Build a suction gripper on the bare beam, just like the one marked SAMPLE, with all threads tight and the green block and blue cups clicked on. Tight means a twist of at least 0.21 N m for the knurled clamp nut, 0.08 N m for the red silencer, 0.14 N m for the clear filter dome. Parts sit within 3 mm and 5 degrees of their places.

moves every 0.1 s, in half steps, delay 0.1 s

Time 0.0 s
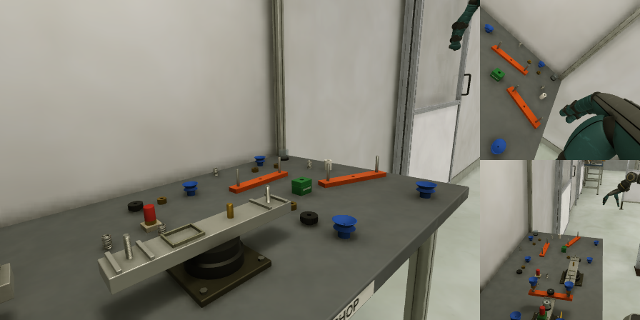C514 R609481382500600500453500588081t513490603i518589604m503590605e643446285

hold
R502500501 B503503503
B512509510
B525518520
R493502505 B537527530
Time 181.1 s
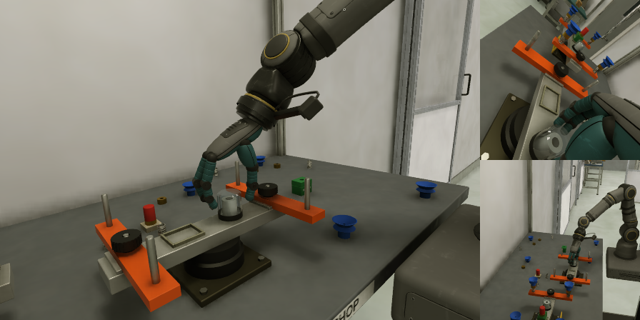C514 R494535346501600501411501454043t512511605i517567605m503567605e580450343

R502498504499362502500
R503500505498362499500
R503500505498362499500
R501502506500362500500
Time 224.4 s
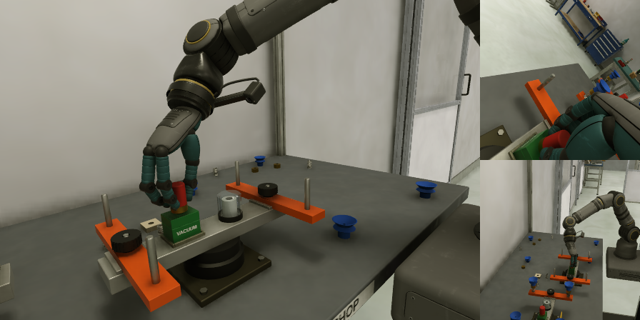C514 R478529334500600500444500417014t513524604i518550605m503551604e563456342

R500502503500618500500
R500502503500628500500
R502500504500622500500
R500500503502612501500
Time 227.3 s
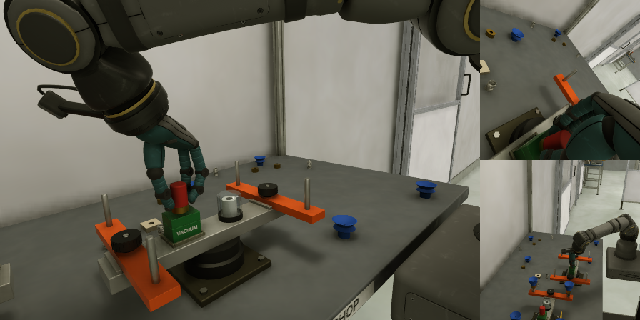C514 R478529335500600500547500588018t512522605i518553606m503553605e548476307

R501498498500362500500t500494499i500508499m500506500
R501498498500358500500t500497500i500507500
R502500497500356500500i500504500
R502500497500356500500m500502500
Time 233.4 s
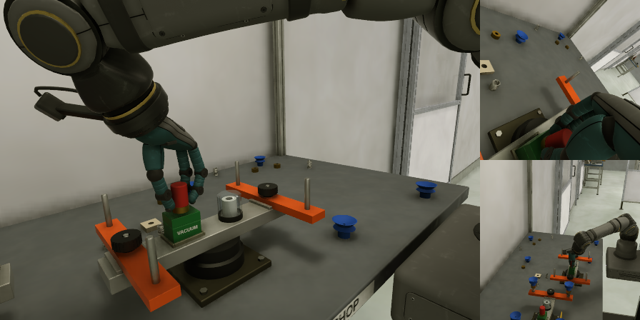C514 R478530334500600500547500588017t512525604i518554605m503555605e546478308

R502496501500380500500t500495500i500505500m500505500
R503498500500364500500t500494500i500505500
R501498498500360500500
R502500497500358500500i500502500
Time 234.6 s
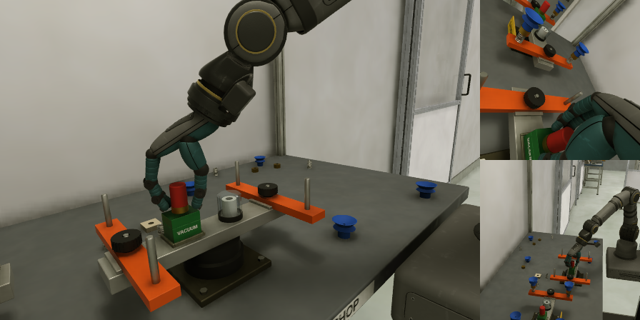C514 R479530334502600501400502502029t512519604i517560605m504560606e575450330

R499494504498388503500
R499496502496376502500
R499494502493366502500e432536551
R500496503494370501500
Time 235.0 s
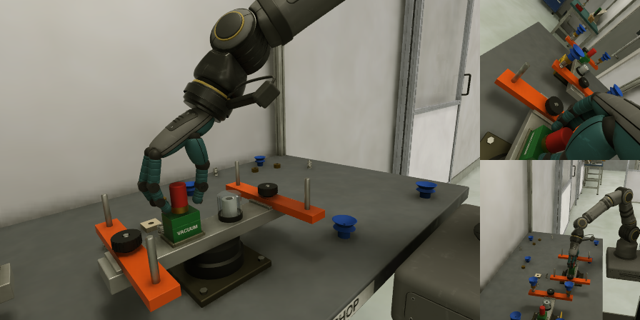C514 R479530334501600502419502441029t512519604i518560605m504560606e569453339

R500496503496390502500
R502498504497420500500
R502498504497454500500
hold
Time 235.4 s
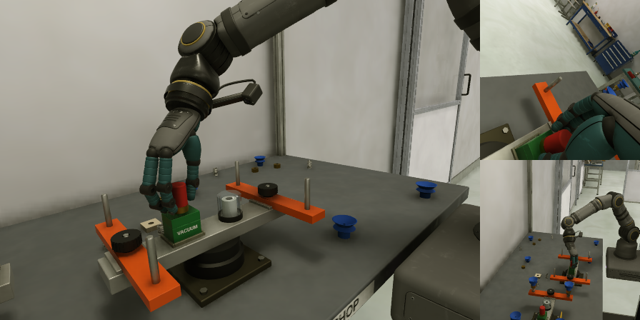C514 R479529334500600501460501408029t512519604i517560605m504560606e560459343

hold
hold
Rt500502500i500498500m500498500
Rt500505500i500495500m500494500
Ri500495500
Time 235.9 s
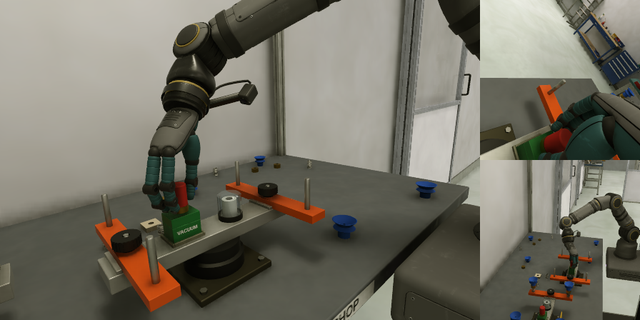C514 R479529334500600500462500407025t513520604i517558605m504558606e559460344

Rt500505500i500494500m500494500
Rt500504500i500495500m500496500
Rt500504500
R502498501500504500500t500503499i500497499m500498499
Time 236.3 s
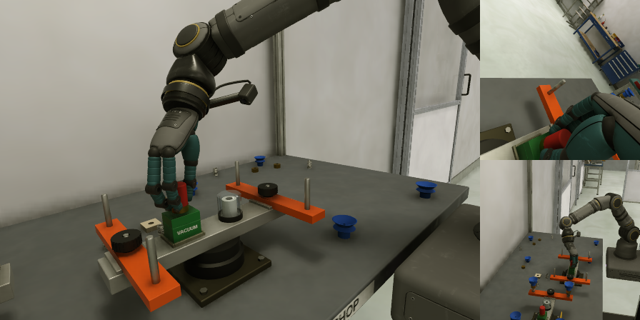C514 R479529334500600500462500407017t513524605i518553606m504553606e559460344

R502500501500514500500t501510497i500493498m500496498
R500500500500550500500t502517494i500489496m500494497
R500500500500590500500t502517494m500494497
R500498500500620500500t502517494i499490496m500493497
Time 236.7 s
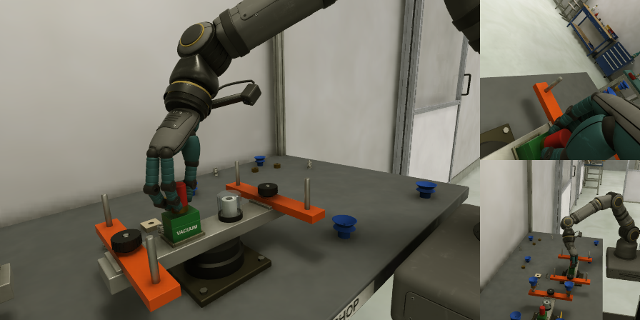C514 R479530334500600500443501418014t513526604i518551605m503552605e563456342

R502500501500632500500t501511497i499494498m500495498
R502500501500626500500t501513496i499492497
R500500503502614501500t502515495i499491497m501494498
R499500502502604501500t502517494i499490496m501493497
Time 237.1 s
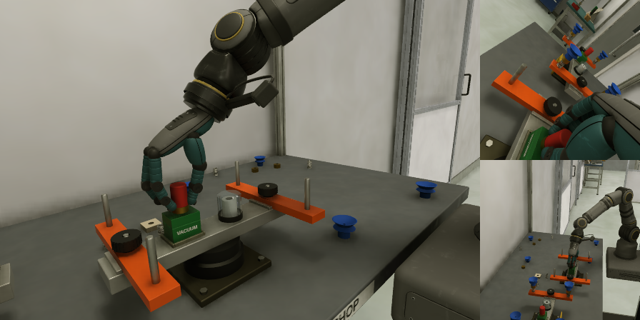C514 R479530334501600500403501474014t512526604i518551605m503553605e574450334

R499500502502598501500
R498500499500596500500
R499500502500600500500
R498500503502614501500e479520420
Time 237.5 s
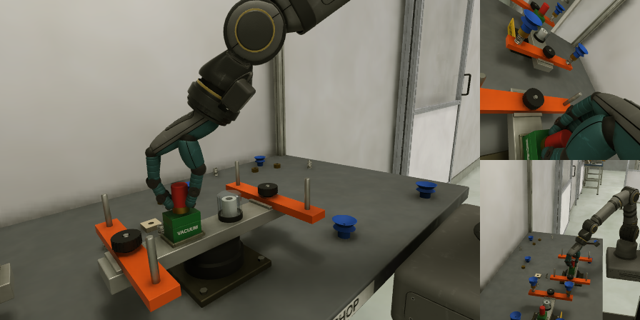C514 R478530333502600499404502528014t512526604i518551605m504553605e575450326

R498498506504626501500
R499498504504636501500
R499498504504638501500
R499498504503640500500
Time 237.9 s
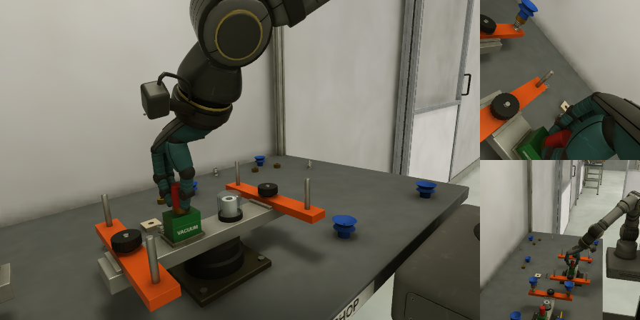C514 R478530334500600498446502584013t512526604i518551605m504553605e569456313

R499498504503638500500
R502500504501638498500
R503500502501630498500
R503502502502608497500
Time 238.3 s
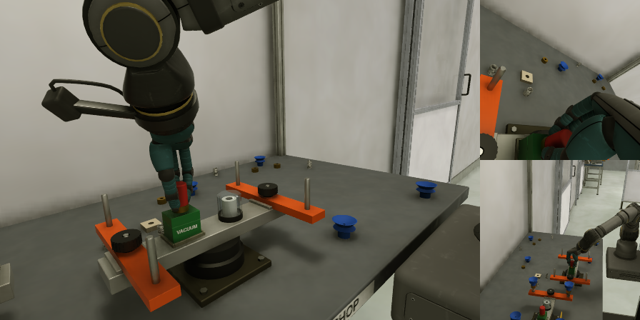C514 R478529334499600499519501598013t512526604i518551605m504553605e554470306

R503500502501578496500
R503500502500544497500
hold
Rt502512496i499493498m500494498
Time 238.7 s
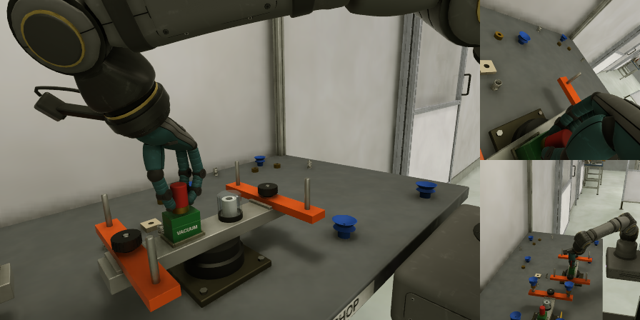C514 R478530334500600500551500586013t512526604i518551605m504553605e545478309

R502500501t502511496i499494498m500495498
Rt502511497
Rt502510497i500494498m500496498
Rt501504499i500498499m500498499
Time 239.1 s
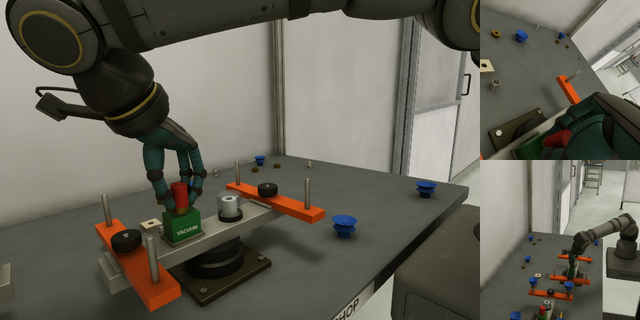C514 R478530334500600500552500586014t513525604i517551605m504553605e545479309

Rt499500500i500501500m500501500
Rt500499500i500501500m500501500
R502498501500498500500t500498500i500502500m500502500
R502498501500466500500t500498500i500502500m500502500
R502498501500422500500t500496500i500505500m500505500
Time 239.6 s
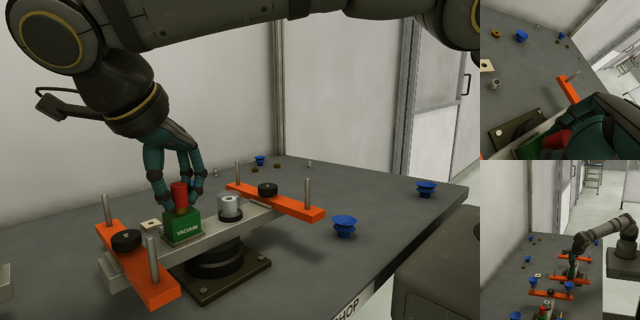C514 R478530334500600500549500587019t512523604i518554605m503555605e546478309

R500496500500384500500t500495500i500506500m500505500
R503496500500366500500t500497500
R501498498500360500500
R502500497500360500500
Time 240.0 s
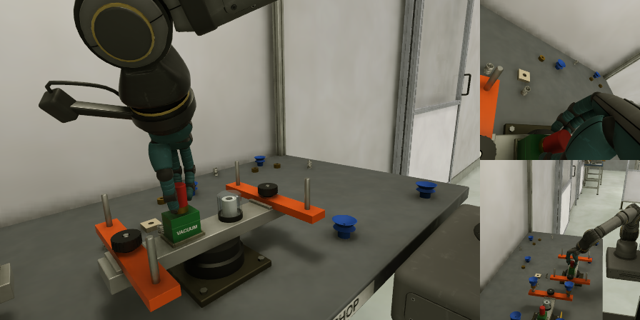C514 R478529334501600499484501599028t512519604i518560605m503560605e561463308

R502500497500360500500
R502500497499360502500
R504500498499368502500
R504498501499380502500
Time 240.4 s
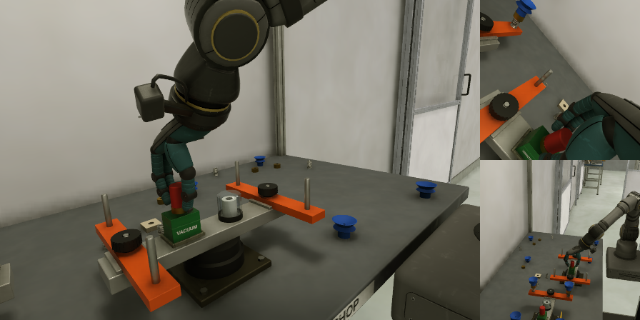C514 R478530334502600500420502560028t512519604i518560605m503560605e573452319

R503496502499390502500
R502496504499398502500
R501496506499402502500
R499496504498400503500
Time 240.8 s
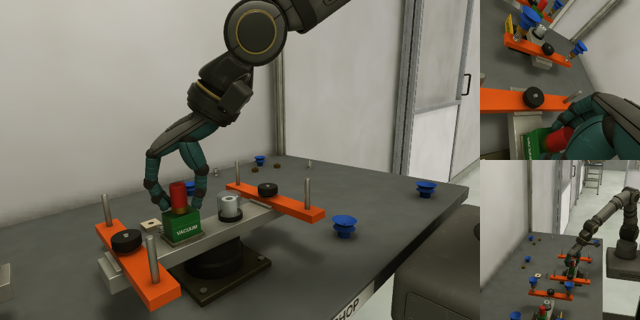C514 R479530334502600501400502504028t512519604i518560605m503560605e575450330

R500494503498390503500
R499494502496378502500
R499494502496368502500e436532549
R498496503496368502500
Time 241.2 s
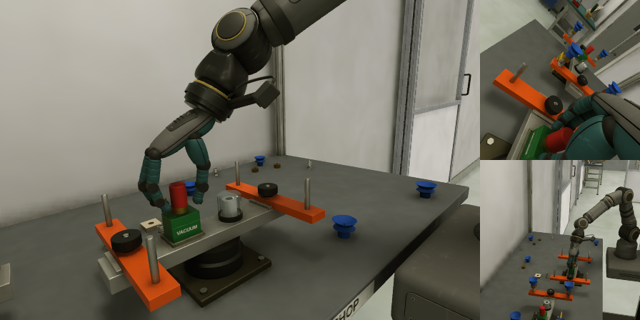C514 R479530334502600502417502444028t512519604i518560605m503560605e570452338

R499496504496386502500
R502498504494412501500
R502498504496448499500
hold
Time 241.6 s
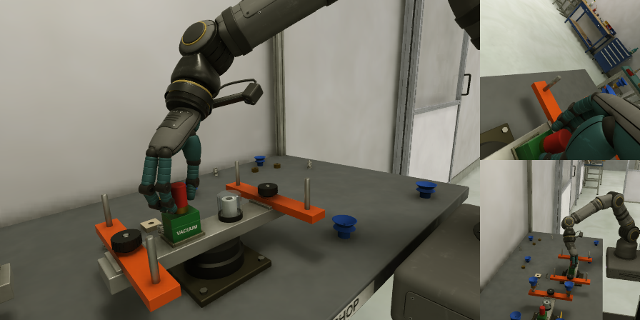C514 R479530334500600501459501409028t512519604i518560605m503560605e560459344

hold
R502500501500498500500
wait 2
R502498501i500501500
Rt500504500i500495500m500495500
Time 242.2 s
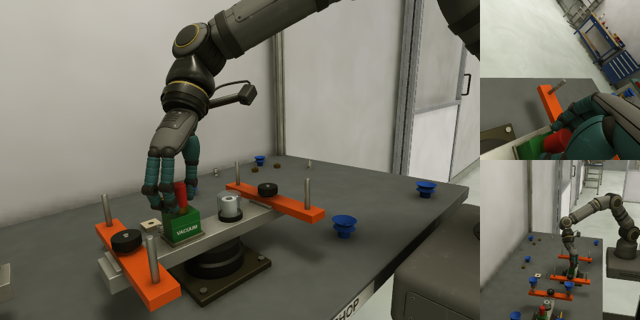C514 R479530334500600501462501407028t512519604i518560605m503560605e559460344

Ri500491500
Ri500494500m500495500
Rt500503500i500496500m500495500
Rt500503500i500498500m500496500
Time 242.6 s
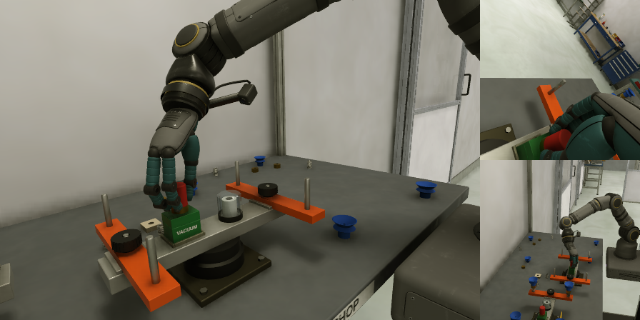C514 R479529334500600501462501407018t512523604i518553605m503554605e559460344

R502500501500502500500
R502500501500504500500
R502500501500516500500t501509497i500495498m500497498
R502500501500550500500t502516495i499490496m500495497
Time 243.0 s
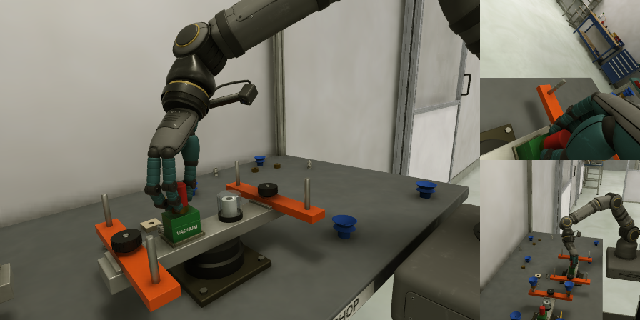C514 R479530334500600501460501408016t512524604i518552605m503553605e559459344

R500500500500590500500t502517494i499489496m500494497
R500498500500620500500m500493498
R502498501500632500500t501511497i500493498m500495499
R500500503502624501500t501512497i500492498
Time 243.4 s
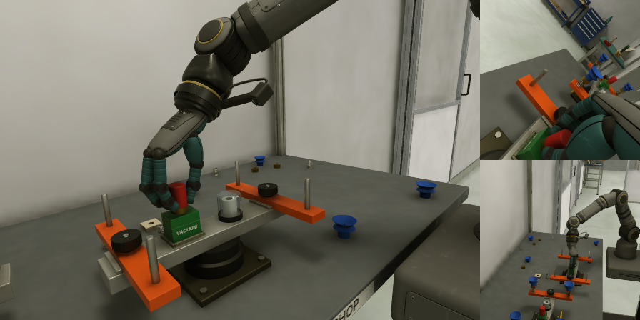C514 R479530334501600501417501444014t513526604i517551605m503552605e569453338

R500500503502614501500t502514496i500491497m501494498
R499500502500604503500t502516494i499489496m501493497
R500500500499598502500
R500500500499596502500
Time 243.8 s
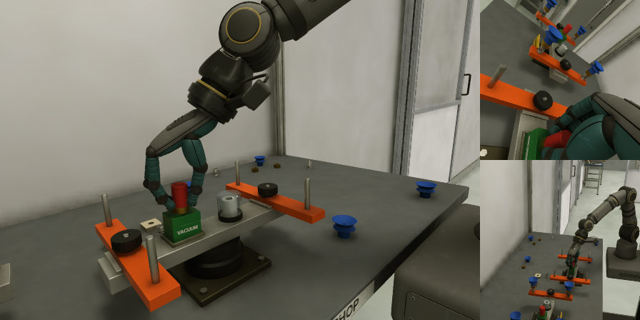C514 R479530334501600500400501502013t512525604i518551605m503552605e575450331

R499500502500600500500t502516495
R498500503503612500500e479520420
R498500506506626499500
R499498504506634499500
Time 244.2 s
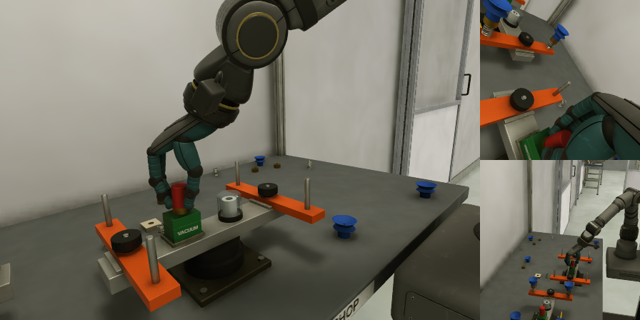C514 R478530334501600498418502557013t512525604i517551605m503552605e573452320

R499498504506638499500
R499498504503640500500
R500500503503640500500
R502500504503638500500
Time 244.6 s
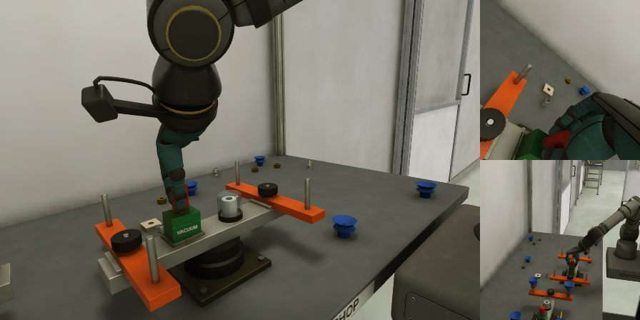C514 R478530334500600499482501598013t512525604i517551605m503552605e561462308

R503500502501628498500
R503500502501606498500
R503502502500578497500
R503500502500544497500
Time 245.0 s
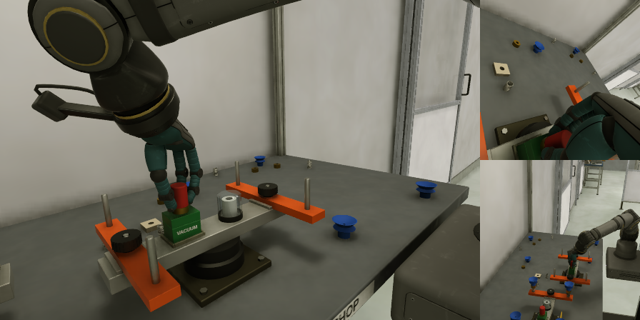C514 R478530334499600500544500590013t512525604i517551605m503552605e548476308

hold
Rt501512497i500493498m500495499
R502500501t501511497i500494498m500496499
hold
hold
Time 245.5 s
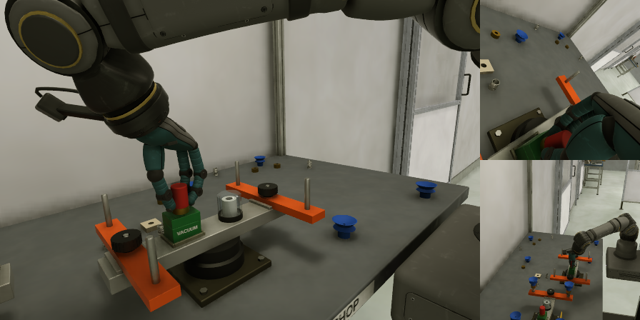C514 R478530334500600500551500586014t512525604i518551605m503552605e545479309

hold
Rt501507498i500496499m500497499
Rt500501500i500499500m500499500
Rt500499500i500501500m500501500
R502500501500494500500t500499500i500502500m500502500
R502498501499458502500t500498500i500502500m500503500
R500498500499414502500t500498500i500503500m500503500
R501496498499380502500t500495500i500506500m500506500
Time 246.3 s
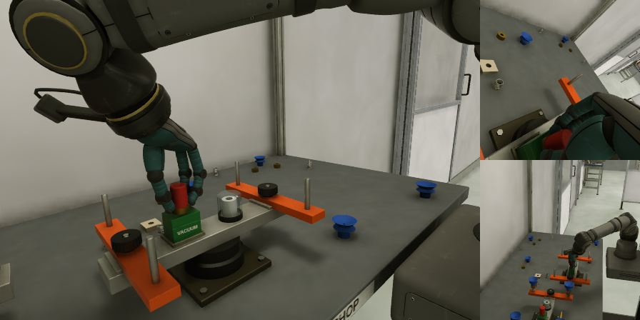C514 R478530334500600499536501593020t512522604i518554605m503555606e549474307

R501498498500364500500i500506500
R501498498500360500500t500497500
R501500498502358501500
R502500497500358500500
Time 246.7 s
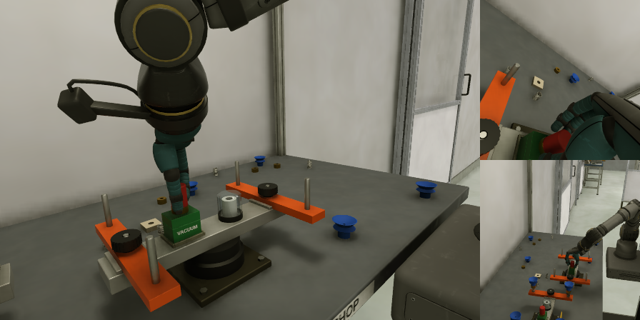C514 R478530334501600499462501592029t512518604i518559605m503560606e565459310

R504500498499360502500
R504500498499370502500
R503498500499382502500
R503496502500392503500
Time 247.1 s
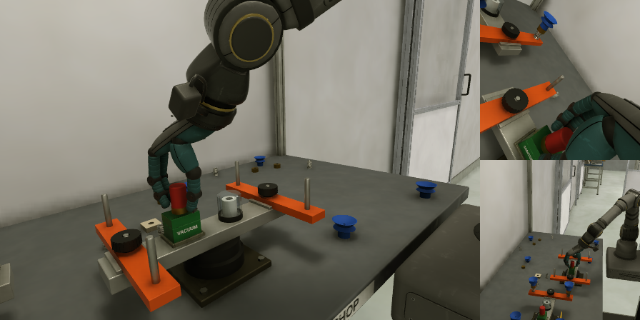C514 R478530333502600500409502542029t512518604i518560605m503560606e574451323

R502494504500400503500
R502494504499402502500
R502494504499398502500
R500496503496386502500
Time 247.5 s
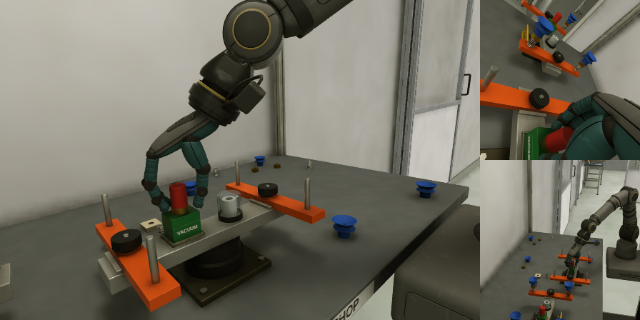C514 R479530334502600502401502488029t512518604i518560605m503560606e575450332

R498496503496376502500
R498494503495366503500e432536551
R499494502496370502500
R500496503496390502500
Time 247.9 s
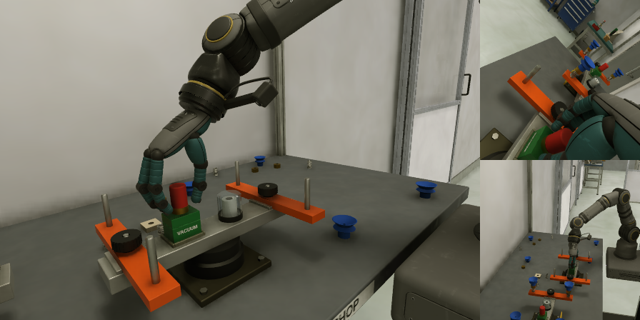C514 R479530334501600502432502427029t512518604i518560605m503560606e566455340

R502498504497420500500
R502500504497456500500
R503498502497480500500
hold
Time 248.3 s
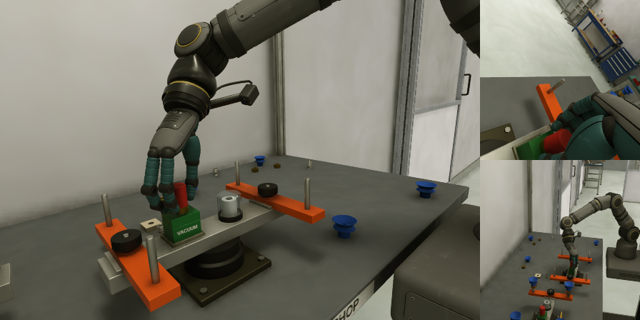C514 R479530334500600501462501408029t512518604i518560605m503560606e559459344

hold
hold
Rt501502500i500499500m500497499
Rt501505500i500496500m500494499
Rm500495500
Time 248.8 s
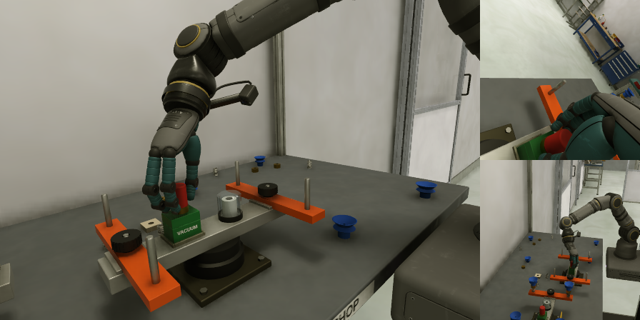C514 R479530334500600500462500407026t513520604i518558605m503558605e559459344

Rt500504500i500496500m500496500
Rt500504500i500496500m500496500
Ri500496500
R499500502500504500500t500503500i500496500m501500500
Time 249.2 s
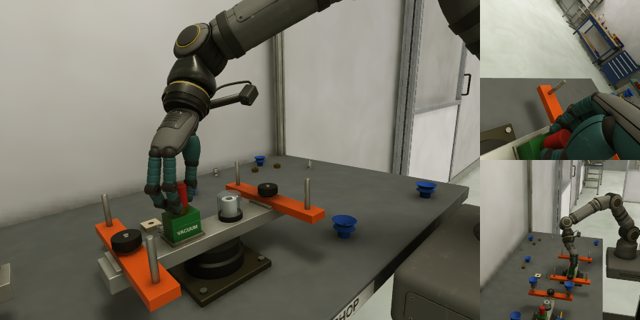C514 R479530334500600500462500407017t513524604i518553605m503553605e559459344

R500500500500514500500t500503499i499499499m501499499
R500500500500550500500t501510497i499495498m501496498
R500500500500590500500t501515495i499492497m500494498
R500498500500622500500t501511497i500494499m500495499
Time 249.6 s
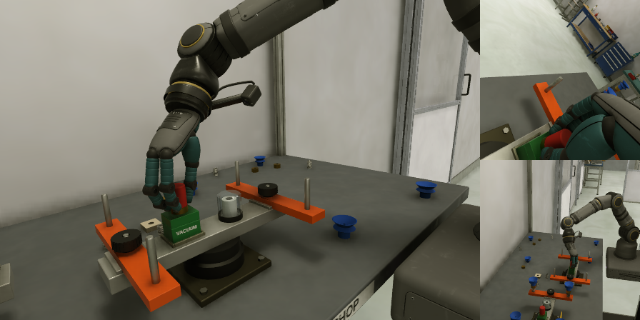C514 R479530334500600500443500418014t513526604i518552605m504553605e563457342

R502500501500632500500t501511497
R502500501500624500500t501513496i500493498m500494498
R500500503500612500500t502514496i499492497
R499500502500604500500t502516494i499490496m500493497
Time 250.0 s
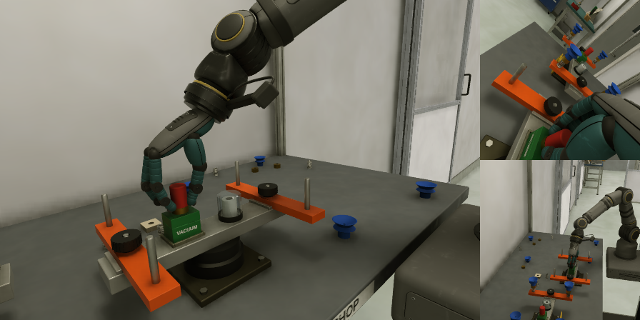C514 R479530334501600500404501474013t513526604i518551605m503553605e574451335

R499500502502598501500
R500500500502596501500
R499500502502600501500i499491497
R498500503502614501500e479518420
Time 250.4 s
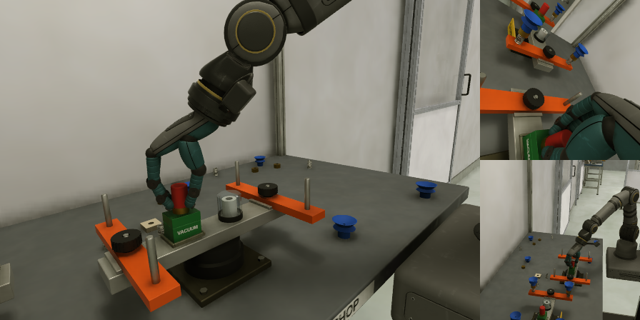C514 R479530333501600499404501528013t513526604i518551604m503553605e575450327

R496498505503626500500
R499498504504636501500
R499498504506638499500
R499498504504640498500
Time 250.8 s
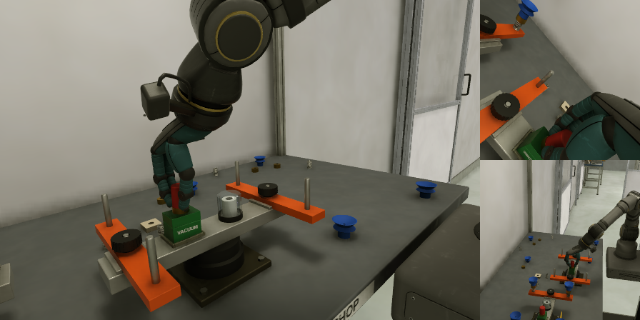C514 R478530334500600499446501584013t513526604i517551605m503553605e568456313

R500500503503638500500
R502500504501638498500
R503500502501628498500
R503500502500608497500
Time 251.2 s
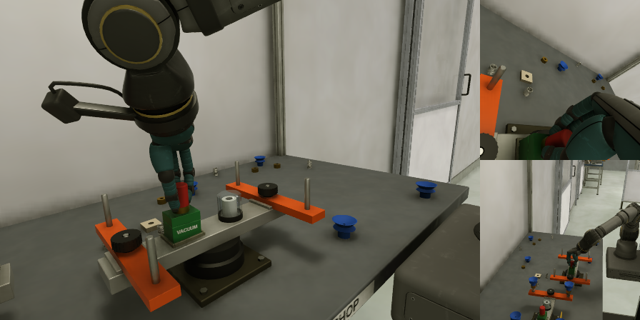C514 R478530334499600499519501598013t513527604i517552605m503553605e553470306

R503502502500578497500
R504500501500544497500
Rt501514496i500492497
Rt500510497i500494498m501495498
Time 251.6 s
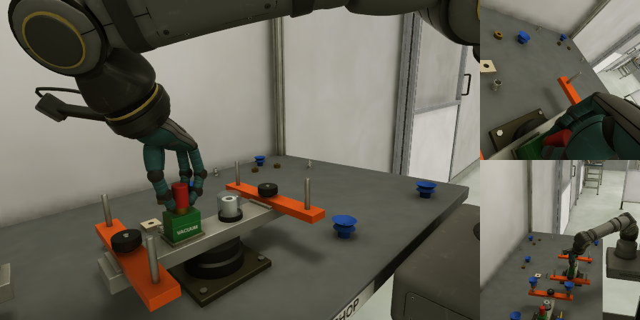C514 R478530334500600500551500586013t513527604i517552605m503553605e545478309

R502500501
Ri500495498
hold
hold
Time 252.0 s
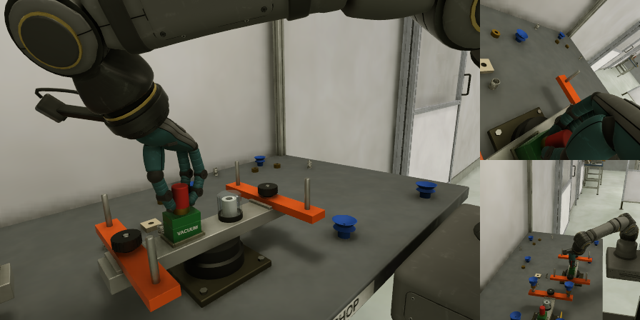C514 R478530334500600500552500586014t513526604i518552604m504553605e545479309

Rt500506498i500497499m500497499
Rt500501500i500499500m500499500
Rt500499500i500501500m500501500
R500500503500492500500t500499500i500502500m500502500
R502498501499456502500t500498500i500502500m500502500
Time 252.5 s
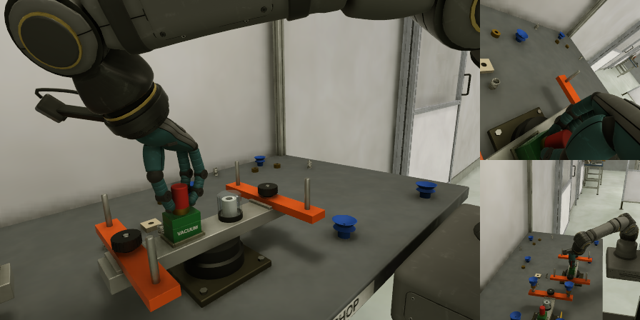C514 R478530334500600500551500586017t513524604i518553605m503554605e545478309

R504498501499414502500t500498500i500503500m500503500
R506496499499380502500t500495500i500505500m500505500
R506498499502362501500
R503498500502358501500i499504500
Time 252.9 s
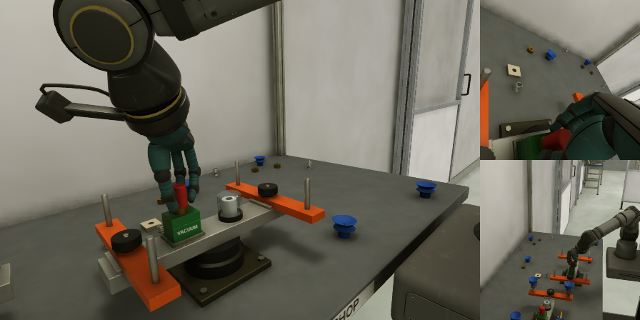C514 R478530334500600499500501600025t513520604i518558605m503559605e558465307

R501500498500356500500i499502501
R501500498500356500500
R503500500500358500500
R503500500499370502500
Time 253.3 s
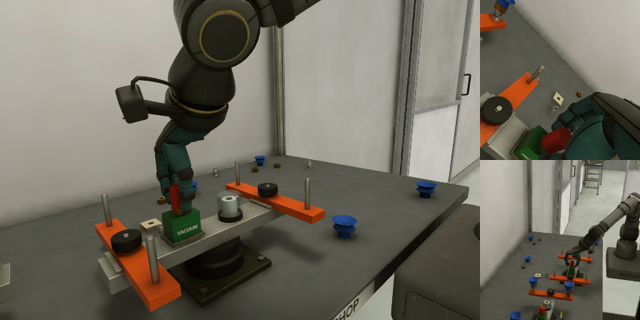C514 R478530334501600500428501569028t513519604i518560605m503560605e571453317

R502498501499382502500
R500496503499394502500
R499494504500398503500
R499494504499402502500
